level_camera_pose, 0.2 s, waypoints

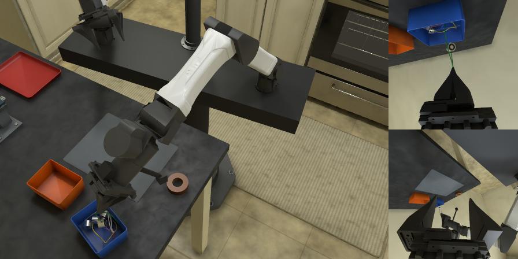R -250 671 849, 32 78 -54, 95 -26 20, 75. L -206 733 344, -67 53 -52, 60 -2 -80, 0. Camera 876, 0 79 61, 100 0 0
R438668462532578446595474520075 L448683336433553448560498420000

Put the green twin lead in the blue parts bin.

L454692338434555449560498420000
